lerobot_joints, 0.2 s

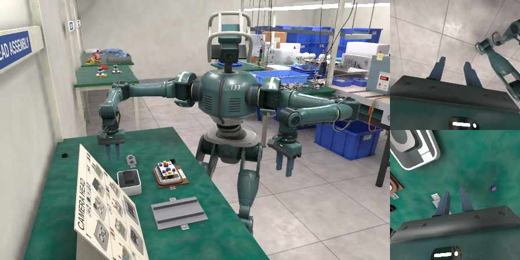R joints 90 67 -94 95 -90 87 -3, 460 -385 866, -1 0 -100, 51 -86 -1, 24. L joints 90 73 -88 120 -89 93 0, 378 318 897, -1 1 -100, -73 -69 0, 45. Torso joints 316. Base. Camera 1410 350 1434, -87 -33 -36, -35 94 0
{"right_j1.pos": 90.5, "right_j2.pos": 67.4, "right_j3.pos": -93.6, "right_j4.pos": 95.2, "right_j5.pos": -89.7, "right_j6.pos": 87.2, "right_j7.pos": -2.8, "right_grip.pos": 22, "left_j1.pos": 90.3, "left_j2.pos": 73.2, "left_j3.pos": -87.7, "left_j4.pos": 119.7, "left_j5.pos": -88.8, "left_j6.pos": 93.0, "left_j7.pos": 0.1, "left_grip.pos": 41, "t1.pos": 315.8, "forward.pos": 0.0, "left.pos": 0.0, "turn_left.pos": 0.0}

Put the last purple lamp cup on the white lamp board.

{"right_j1.pos": 89.6, "right_j2.pos": 68.7, "right_j3.pos": -93.9, "right_j4.pos": 86.9, "right_j5.pos": -90.0, "right_j6.pos": 86.0, "right_j7.pos": -1.2, "right_grip.pos": 22, "left_j1.pos": 90.3, "left_j2.pos": 73.1, "left_j3.pos": -87.7, "left_j4.pos": 119.7, "left_j5.pos": -88.8, "left_j6.pos": 93.0, "left_j7.pos": 0.1, "left_grip.pos": 41, "t1.pos": 316.0, "forward.pos": 0.0, "left.pos": 0.0, "turn_left.pos": 0.0}
